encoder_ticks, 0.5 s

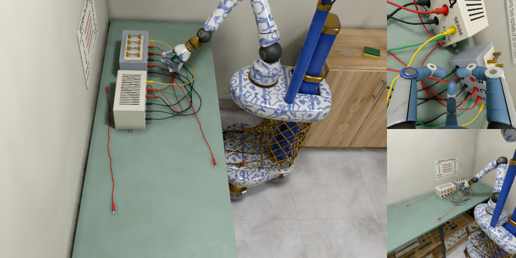R joints 53 29 60 132 35 -17 1, 569 40 132, 71 18 -68, 54 -76 36, 22, tips 0 -19 133, 17 9 133, -17 10 132. Torso joints 487. Base. Camera 438 1528 1397, -2 -65 -76, -100 -6 7
2653,2380,2734,3548,2445,1855,2059,22,0,-19,133,17,9,133,-17,10,132,487,0,0,2048

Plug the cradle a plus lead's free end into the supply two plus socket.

2597,2381,2783,3593,2377,1938,2021,22,0,-20,133,17,9,133,-17,10,133,487,0,0,2048
